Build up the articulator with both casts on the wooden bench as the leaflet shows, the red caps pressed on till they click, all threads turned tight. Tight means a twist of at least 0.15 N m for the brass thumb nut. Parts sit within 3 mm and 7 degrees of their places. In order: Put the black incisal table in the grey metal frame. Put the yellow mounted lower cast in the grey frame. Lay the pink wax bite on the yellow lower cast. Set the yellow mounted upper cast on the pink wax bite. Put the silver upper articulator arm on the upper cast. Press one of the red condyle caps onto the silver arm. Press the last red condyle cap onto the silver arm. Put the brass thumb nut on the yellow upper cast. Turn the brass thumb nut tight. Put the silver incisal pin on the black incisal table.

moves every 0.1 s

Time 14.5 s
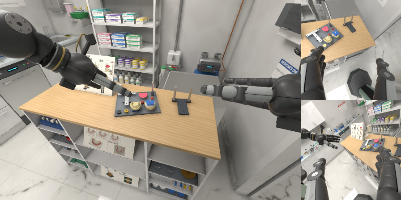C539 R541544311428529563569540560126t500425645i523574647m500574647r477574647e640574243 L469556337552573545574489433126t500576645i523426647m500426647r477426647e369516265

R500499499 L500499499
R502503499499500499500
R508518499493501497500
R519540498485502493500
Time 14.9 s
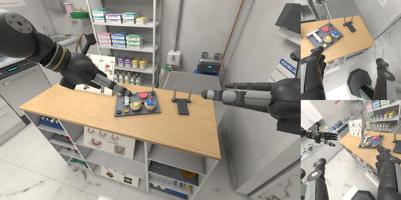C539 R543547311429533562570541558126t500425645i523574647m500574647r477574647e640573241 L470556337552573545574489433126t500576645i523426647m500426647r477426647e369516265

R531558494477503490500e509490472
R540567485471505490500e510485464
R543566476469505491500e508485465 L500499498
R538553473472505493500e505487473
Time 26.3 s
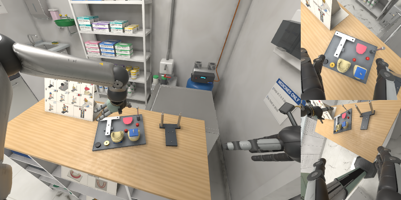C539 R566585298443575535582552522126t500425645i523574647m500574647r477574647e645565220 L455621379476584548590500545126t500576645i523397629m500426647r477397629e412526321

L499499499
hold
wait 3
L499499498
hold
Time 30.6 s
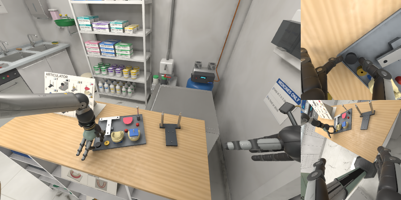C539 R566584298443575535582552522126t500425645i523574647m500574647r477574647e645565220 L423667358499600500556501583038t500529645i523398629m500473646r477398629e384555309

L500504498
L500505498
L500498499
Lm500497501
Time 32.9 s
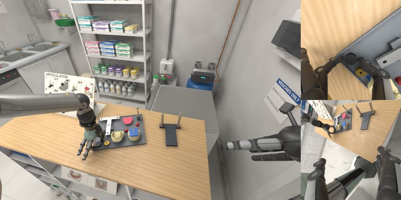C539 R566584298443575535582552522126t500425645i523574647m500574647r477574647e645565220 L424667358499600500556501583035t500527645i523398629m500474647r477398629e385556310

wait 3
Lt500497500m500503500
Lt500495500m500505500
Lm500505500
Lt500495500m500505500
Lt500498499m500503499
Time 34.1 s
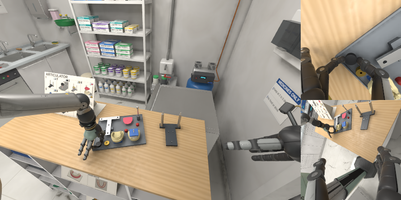C539 R566584298443575535582552522126t500425645i523574647m500574647r477574647e645565220 L424668358499600500556501583026t500523645i523402633m500479646r477402633e385556310

L499495499i500506505r500506505
L500491499i500507505r500507505
L500487499i500506504r500506504
L500485499
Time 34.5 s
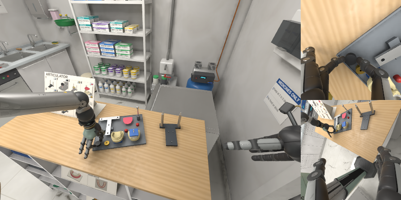C539 R566584298443575535582552522126t500425645i523574647m500574647r477574647e645565220 L424664358499600500556501583026t500523645i523410639m500479646r477410639e384555309

L500487499i500505503r500505503
L500492499i500505503r500505503
hold
Lt500492497i500504502r500504502
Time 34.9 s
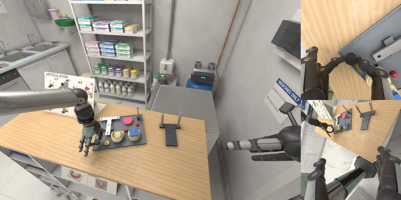C539 R566584298443575535582552522126t500425645i523574647m500574647r477574647e645565220 L424661358499600500556501583026t500523645i523414642m500479646r477414642e383554308

hold
hold
L500494499i500503501r500503501
L500488499
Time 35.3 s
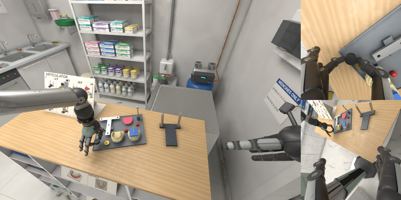C539 R566584298443575535582552522126t500425645i523574647m500574647r477574647e645565220 L424659358499600500556501583026t500523645i523419644m500479646r477419644e383553308

L502478499i500503501r500503501
L506470499i500503501r500503501
L519466500
L532469500
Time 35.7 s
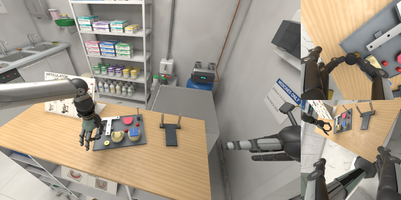C539 R566584298443575535582552522126t500425645i523574647m500574647r477574647e645565220 L430647358500600500556500583026t500523645i523422645m500479646r477422645e383550307

L544480501500500500500e523488520
L551492501e531490525
L553501501
L553504500
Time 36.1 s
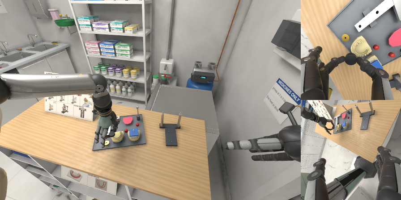C539 R566584298443575535582552522126t500425645i523574647m500574647r477574647e645565220 L451644359499600500556501583026t500523645i523422645m500479646r477422645e394546317

L553505500
L552506500500499499500
L552506500
L552507501
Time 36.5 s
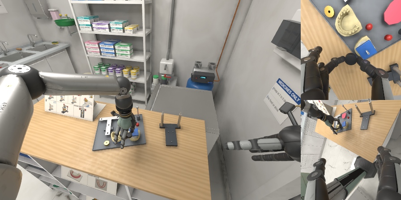C539 R566584298443575535582552522126t500425645i523574647m500574647r477574647e645565220 L474647359500600499555500583026t500523645i523422645m500479646r477422645e412548326

L552506501
L552506500e551504513
L552506501
L552506501
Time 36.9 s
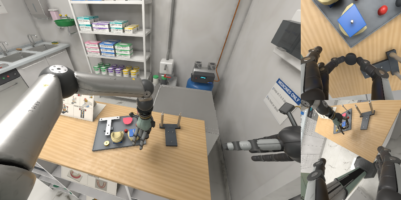C539 R566585298443575535582552522126t500425645i523574647m500574647r477574647e644565220 L497651360500600499555501583026t500523645i523422645m500479646r477422645e432550332

L551506501
L551506501
L550507501
L547508500
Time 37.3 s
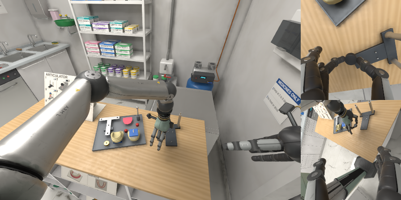C539 R565585298443575535582552522126t500425645i523574647m500574647r477574647e644565220 L520654361500600499555501583026t500523645i523422645m500479646r477422645e455554332

L540510500501499500500
L531511500
L518512499
L506509500500500499500
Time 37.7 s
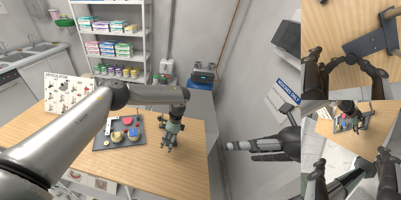C539 R565585298443575535582552522126t500425645i523574647m500574647r477574647e644565220 L531659361499600499554501584026t500523645i523422645m500479646r477422645e471559328

L499505500
hold
hold
hold
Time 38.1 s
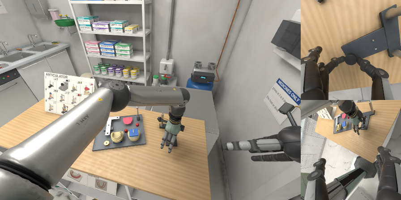C539 R565585298443575535582552522126t500425645i523574647m500574647r477574647e644565220 L532660361500600499554501584026t500523645i523422645m500479646r477422645e471560328

hold
L499499500501500500500
L499500500
L499502500
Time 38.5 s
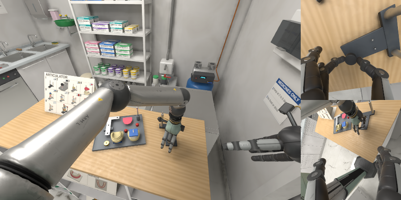C539 R565585298443575535582552522126t500425645i523574647m500574647r477574647e644565220 L532660361500600500554500584026t500523645i523422645m500479646r477422645e471560328

L498504499
L498504499
L498504499
L499504498
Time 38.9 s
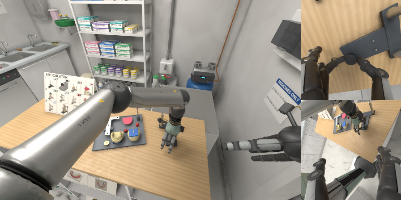C539 R565585298443575535582552522126t500425645i523574647m500574647r477574647e644565220 L532662362500600500554500584026t500523645i523422645m500479646r477422645e472562328

L498505498
L498505499
L498504499
L499504499
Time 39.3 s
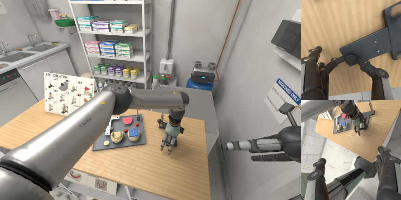C539 R565585298443575535582552522126t500425645i523574647m500574647r477574647e644565220 L532665361500600500554500584026t500523645i523422645m500479646r477422645e472563328

L499504499
L499504499
L499504499
hold
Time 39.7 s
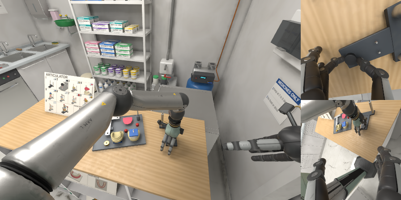C539 R565585298443575535582552522126t500425645i523574647m500574647r477574647e644565220 L532666362500600500554500584026t500522644i523422645m500478646r477422645e473564328

L499499499
hold
hold
hold
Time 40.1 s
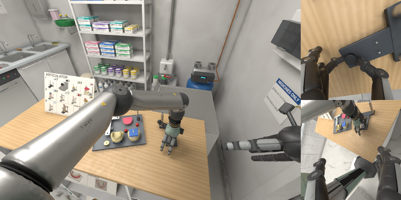C539 R565585298443575535582552522126t500425645i523574647m500574647r477574647e644565220 L532666361500600500554500584026t500523644i523422645m500478646r477422645e473564327

hold
hold
L499499499t500495499m500509498
L499498499t500499500m500502500
Lt500501500m500499500
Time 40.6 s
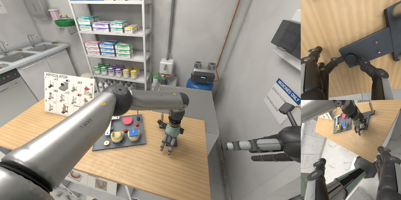C539 R565585298443575535582552522126t500425645i523574647m500574647r477574647e644565220 L532666361500600500554500584027t500523645i523422645m500478647r477422645e473564327

hold
Lt500501500
Lt500501500m500500499
Lt500504500m500497500
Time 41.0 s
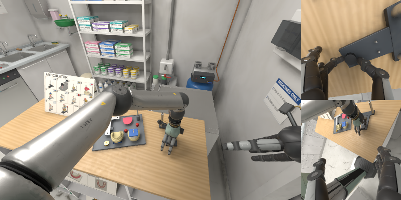C539 R565585298443575535582552522126t500425645i523574647m500574647r477574647e644565220 L532666361500600500554500584031t500524645i523422645m500476647r477422645e473564327

Lt500506500i500490495m500494500r500490495
Li500486492m500495500r500486492
Li500486492m500497500r500486492
Li500488492r500488492
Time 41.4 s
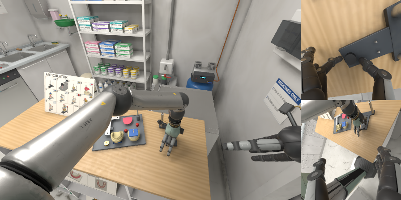C539 R565585298443575535582552522126t500425645i523574647m500574647r477574647e644565220 L532666361500600500554500584041t500530645i523408637m500471647r477408637e473564327

Li500491493r500491493
L498499499i500492494r500492494
hold
L498499499
Li500498498r500498498
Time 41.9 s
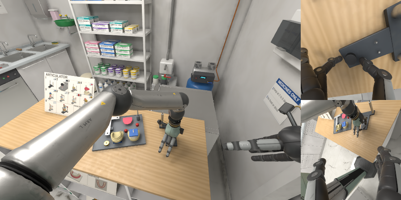C539 R565585298443575535582552522126t500425645i523574647m500574647r477574647e644565220 L532666361500600500554500584041t500530645i523398630m500471647r477398630e472564328

hold
hold
L498494499t500504500m500497500
L495488499500502501500t500507500m500493500
L485483500502505503500t500510500m500490500
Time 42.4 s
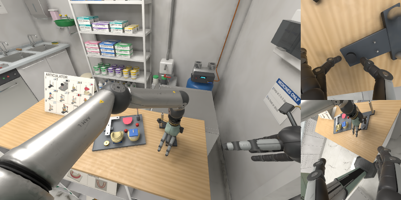C539 R565585298443575535582552522126t500425645i523574647m500574647r477574647e644565220 L530663361499600500556500583049t500534645i523398629m500467647r477398629e472562328

L473481500503509504500t500512500m500489500
L460481501505514506500t500512500m500489500
L451482502507517508500t500513500m500488500
L447484503508519508500t500511500m500490500
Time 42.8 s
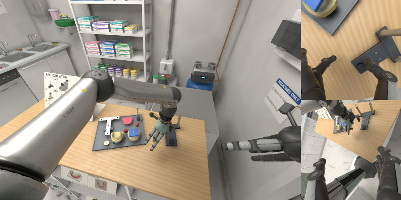C539 R565585298443575535582552522126t500425645i523574647m500574647r477574647e644565220 L513655363490599511573500569077t500548645i523398629m500453647r477398629e460553331

L446485503508519507500t500507500
L446486502508519507500
L446487502509519507500
L445487502510519506500e455480495
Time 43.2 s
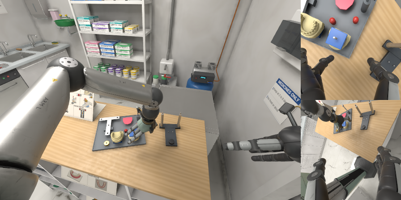C539 R565585298443574535582552522126t500425645i523574647m500574647r477574647e644565220 L489649365486595528590500544085t500552645i523398629m500449647r477398629e441544332

L445487502510519504500e450481491
L445488502510519503500e443488487
L445489502511519503500e432505482
L445492502511519502500e419521472
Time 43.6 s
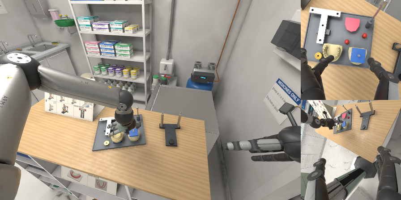C539 R566585298443574535582552522126t500425645i523574647m500574647r477574647e644565220 L466644367492589546599500517086t500553645i523398629m500449647r477398629e414540326

L446498502511518501500e419524462
L457508502509515500500e435526462
L470517501507510500500e455528470
L485518500504505501500
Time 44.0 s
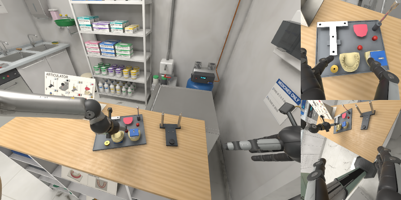C539 R566585298443575535582552522126t500425645i523574647m500574647r477574647e645565220 L450649368501583556600500498086t500553645i523398629m500449647r477398629e387551311

L496513499
L501506500
hold
hold
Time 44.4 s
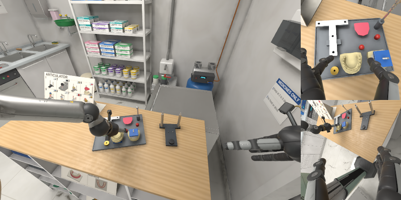C539 R566585298443575535582552522126t500425645i523574647m500574647r477574647e644565220 L450651368501582557600501497086t500553645i523398629m500449647r477398629e385553310

hold
hold
hold
L502500499
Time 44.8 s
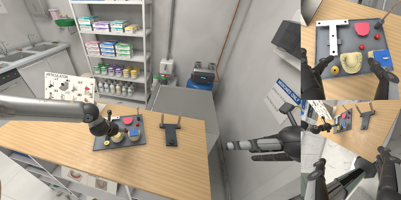C539 R566585298443575535582552522126t500425645i523574647m500574647r477574647e645565220 L450651368501582557600501497086t500553645i523398629m500449647r477398629e385553310

hold
L501499499
hold
hold
L499502499500501499500
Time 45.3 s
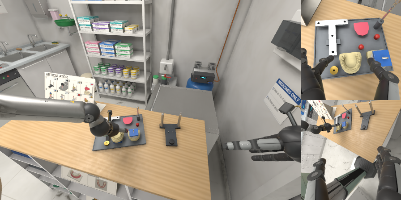C539 R566585298443575535582552522126t500425645i523574647m500574647r477574647e645565220 L450651368501582557600501497086t500553645i523398629m500449647r477398629e385553310

L499507500e496509498
L498513499e498515497
L499517499
L499519499
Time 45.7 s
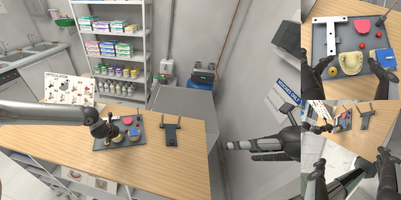C539 R566585298443575535582552522126t500425645i523574647m500574647r477574647e645565220 L450656368502582557600500496086t500553645i523398629m500449647r477398629e384558310

L500519499t500496500m500501500
L500513498t500493500m500505500
L500507498t500494500
L500502499500501499500t500497500m500505500
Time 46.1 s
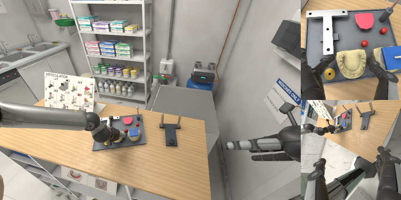C539 R566585298443575535582552522126t500425645i523574647m500574647r477574647e645565220 L450662368502582557600500496079t500548645i523398629m500451647r477398629e385560310

Lm500504500
L499499499500500500500
Lt500498500m500504500
Lt500497500m500505500
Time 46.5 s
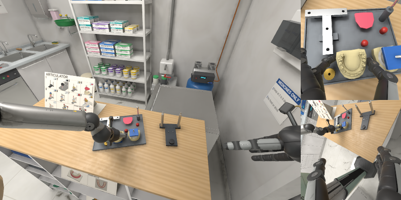C539 R566585298443575535582552522126t500425645i523574647m500574647r477574647e645565220 L450663368503582557600499496073t500547645i523398629m500456647r477398629e385561310

Lt500497500m500505500
Lt500502500m500505500
Lt500497500i500501501m500507499r500501501
Lt500487499i500502502m500520497r500502502
Lt500478497i500505504m500531493r500505504
Lt500477497i500506505m500532492r500506505
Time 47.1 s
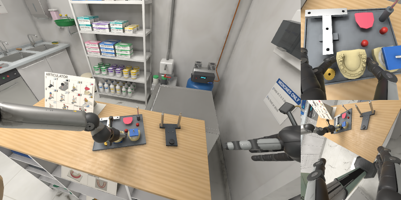C539 R566585298443575535582552522126t500425645i523574647m500574647r477574647e645565220 L450663368503582557600499496066t500545645i523400631m500461647r477400631e385561310

L500498499t500475496i500506505m500534491r500506505
L500496499i500506505r500506505
L500492499i500507505m500535490r500507505
L500487499i500507504r500507504
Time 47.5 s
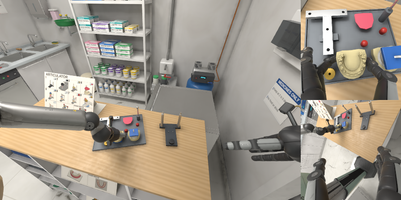C539 R566585298443575535582552522126t500425645i523574647m500574647r477574647e645565220 L450662368503582557600500496065t500544645i523407637m500461646r477407637e385560310

L500484499i500507504r500507504
L499486499i500507504r500507504
L499490499i500507504r500507504
L500494499
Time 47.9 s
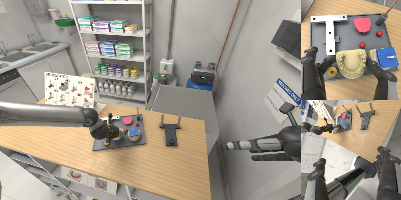C539 R566585298443575535582552522126t500425645i523574647m500574647r477574647e645565220 L450657368503582557600500496065t500544645i523415641m500461646r477415641e384558309

Li500506503r500506503
hold
hold
L500494499
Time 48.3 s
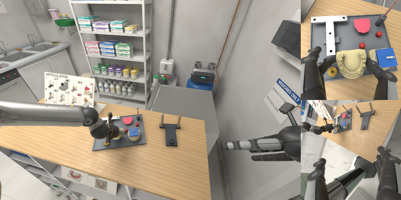C539 R566585298443575535582552522126t500425645i523574647m500574647r477574647e645565220 L450656368503582557600500496065t500544645i523421644m500461646r477421644e384558309

L500487499
L501477499
L506469499
L520466502500501500500e515482513
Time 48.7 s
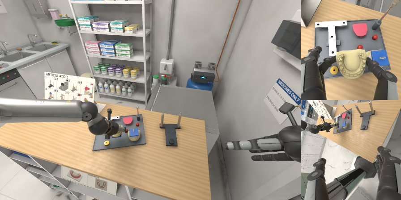C539 R566585298443575535582552522126t500425645i523574647m500574647r477574647e645565220 L451647368503582557600499496065t500544645i523421645m500461646r477421645e383555308

L534469504500502501500
L545480505500503501500
L552492506500503500500
L553501506500503500500
